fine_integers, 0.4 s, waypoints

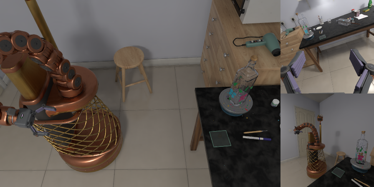R 163 -445 348, 99 -8 -15, -12 -96 -26, 92. Camera 581 -910 1087, -6 63 -78, 100 2 -7
16251,-44497,34838,-22553,3959,-19689,9207

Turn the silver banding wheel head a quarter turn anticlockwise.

23878,-40766,32902,-23038,3621,-19365,5482
